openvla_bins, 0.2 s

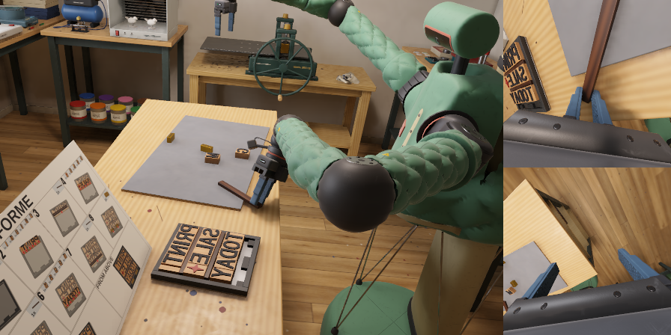R -113 -571 1757, -8 87 48, 39 -42 82, 110. L 17 91 1151, -41 91 8, 55 18 81, 19. Base. Camera 652, 8 -87 -48

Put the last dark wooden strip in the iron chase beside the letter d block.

128 128 128 128 128 128 255 128 128 128 131 129 126 32 128 128 128
